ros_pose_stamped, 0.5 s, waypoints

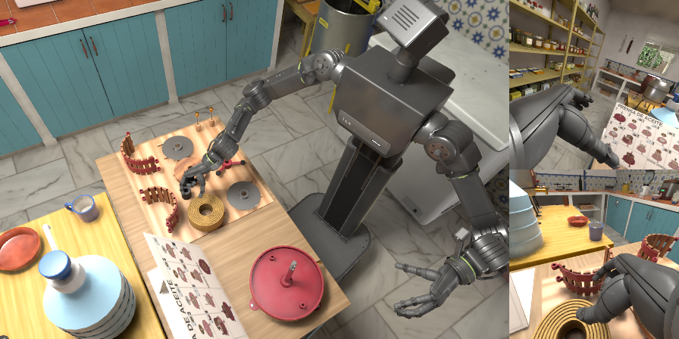R 591 -292 930, 46 39 -79, 58 -81 -6, 32, tips 13 9 104, 13 70 105, 6 37 62, -9 34 56, -18 33 50. L 486 345 1217, 49 -73 -49, -86 -49 -12, 81, tips 13 10 103, 18 -89 104, 3 -89 105, -11 -90 102, -24 -88 86. Base. Camera 913 269 1960, -44 -39 -81, -73 68 6
right_pose: {position: {x: 0.5912, y: -0.2925, z: 0.9303}, orientation: {x: -0.904, y: -0.283, z: -0.296, w: 0.123}}
right_gripper: {position: 0.0323}
right_thumb: {thumb_x: 0.0127, thumb_y: 0.0086, thumb_z: 0.1045}
right_index: {index_x: 0.0129, index_y: 0.0703, index_z: 0.1054}
right_middle: {middle_x: 0.0055, middle_y: 0.0367, middle_z: 0.0624}
right_ring: {ring_x: -0.0085, ring_y: 0.0337, ring_z: 0.0557}
right_little: {little_x: -0.0176, little_y: 0.0331, little_z: 0.0503}
left_pose: {position: {x: 0.4856, y: 0.3446, z: 1.2170}, orientation: {x: 0.730, y: -0.458, z: 0.463, w: 0.207}}
left_gripper: {position: 0.0806}
left_thumb: {thumb_x: 0.0126, thumb_y: 0.0103, thumb_z: 0.1033}
left_index: {index_x: 0.0177, index_y: -0.0890, index_z: 0.1043}
left_middle: {middle_x: 0.0033, middle_y: -0.0895, middle_z: 0.1053}
left_ring: {ring_x: -0.0106, ring_y: -0.0901, ring_z: 0.1021}
left_little: {little_x: -0.0236, little_y: -0.0879, little_z: 0.0857}
base: {forward: 0.0000, left: 0.0000, turn_left: 0.000}

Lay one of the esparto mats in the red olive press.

right_pose: {position: {x: 0.5987, y: -0.2810, z: 0.8617}, orientation: {x: -0.904, y: -0.283, z: -0.295, w: 0.124}}
right_gripper: {position: 0.0317}
right_thumb: {thumb_x: 0.0128, thumb_y: 0.0085, thumb_z: 0.1045}
right_index: {index_x: 0.0129, index_y: 0.0705, index_z: 0.1054}
right_middle: {middle_x: 0.0055, middle_y: 0.0366, middle_z: 0.0617}
right_ring: {ring_x: -0.0086, ring_y: 0.0338, ring_z: 0.0549}
right_little: {little_x: -0.0173, little_y: 0.0331, little_z: 0.0504}
left_pose: {position: {x: 0.4858, y: 0.3446, z: 1.2170}, orientation: {x: 0.730, y: -0.458, z: 0.462, w: 0.207}}
base: {forward: -0.0001, left: -0.0001, turn_left: 0.000}
